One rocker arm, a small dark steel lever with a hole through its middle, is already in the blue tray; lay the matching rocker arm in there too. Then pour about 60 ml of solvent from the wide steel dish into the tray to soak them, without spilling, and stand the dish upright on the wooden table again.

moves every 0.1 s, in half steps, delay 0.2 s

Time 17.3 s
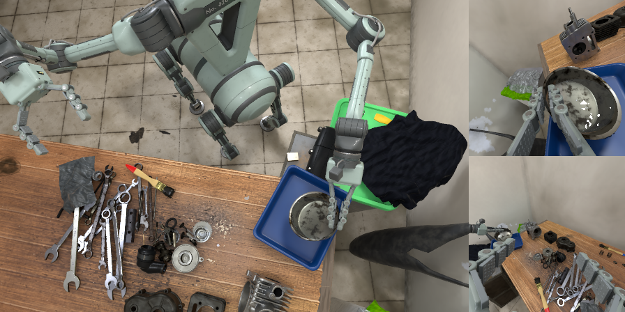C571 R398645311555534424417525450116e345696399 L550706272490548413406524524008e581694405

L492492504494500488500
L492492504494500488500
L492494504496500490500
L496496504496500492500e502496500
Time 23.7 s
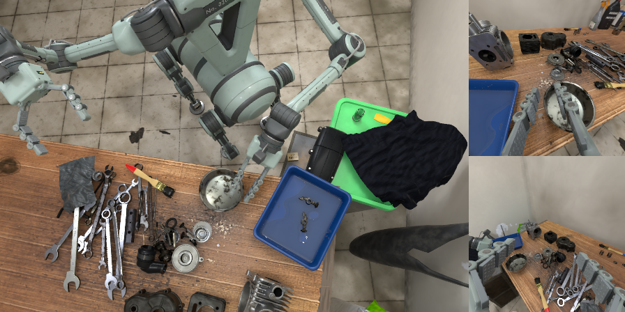C571 R397645311555534424417525450116e345696399 L488706295451556433413473541033e571700397

L500480510500502500540
L502494504500500500540
L500500500500500502540
L500502500500500502540
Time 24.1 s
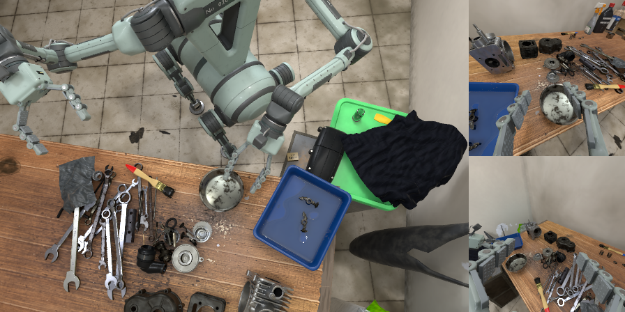C571 R397645311555534424417525450116e345696399 L489699299451556433413473541072e572697398

L500500500500500500532
L500500500
hold
hold
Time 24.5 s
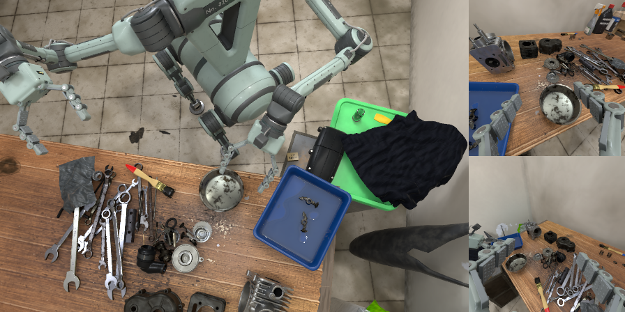C571 R397645311555534424417525450116e345696399 L489699299451555433413473541114e572698398

hold
hold
hold
hold
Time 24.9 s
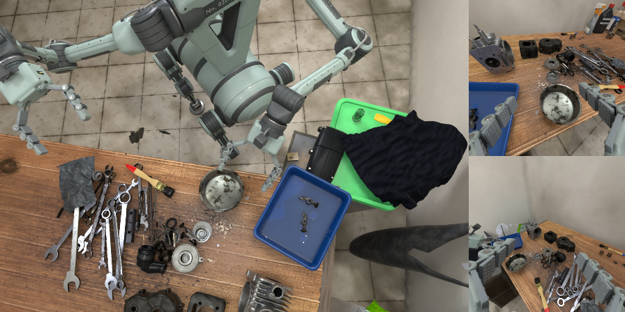C571 R397645311555534424417525450116e345696399 L489699299451555433413473541116e572698398

hold
hold
hold
hold
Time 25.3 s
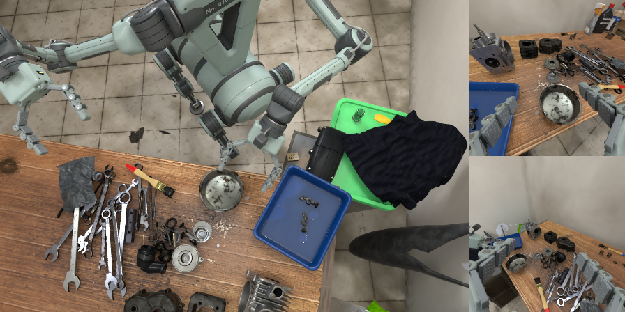C571 R397645311555534424417525450116e345696399 L489699299451555433413473541116e572698398

hold
hold
hold
hold
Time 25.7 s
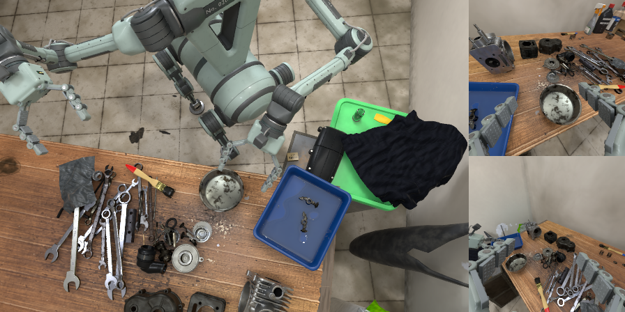C571 R397645311555534424417525450116e345696399 L489699299451555433413473541116e572698398

hold
hold
hold
hold
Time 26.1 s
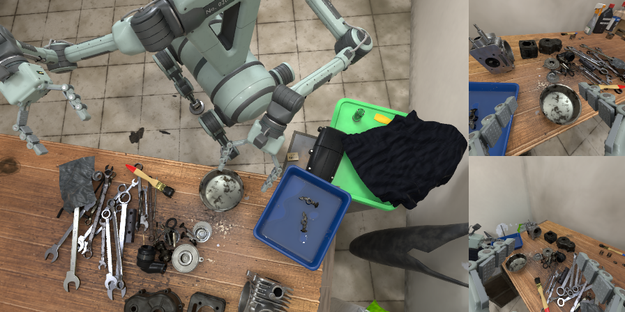C571 R397645311555534424417525450116e345696399 L489699299451555433413473541116e572698398

done
